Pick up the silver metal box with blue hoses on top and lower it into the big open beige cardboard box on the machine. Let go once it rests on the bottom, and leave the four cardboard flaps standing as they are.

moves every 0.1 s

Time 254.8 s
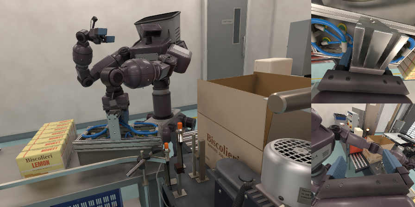C517 R434476541597508479483465408094e363544590 L459568420500600500400500503054e511522489

L500500500500500500460
L500500500500500500460
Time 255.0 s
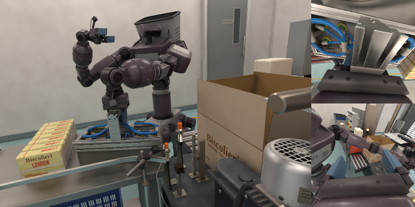C517 R434476541597508479483465408094e363544590 L459567420500600500400500503040e511522489

L501500500500500500490
L501500500500500499490
L501500500500500499490
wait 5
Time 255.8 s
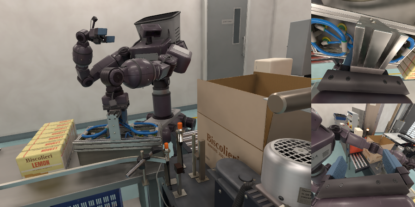C517 R434476541597508479483465408094e363544590 L459567420500600500400500503040e511522489

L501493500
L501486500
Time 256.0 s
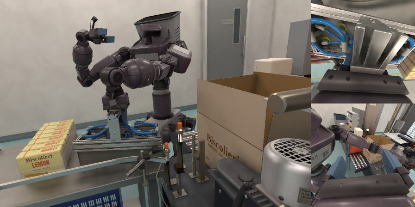C517 R434476540597508479483465408094e363544590 L459567420500600500400500503040e511522489

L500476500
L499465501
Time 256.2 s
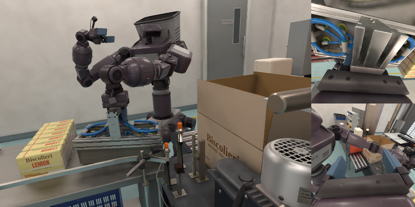C517 R434476540597508479483465408094e363544590 L459563420500600501400500503041e512521488

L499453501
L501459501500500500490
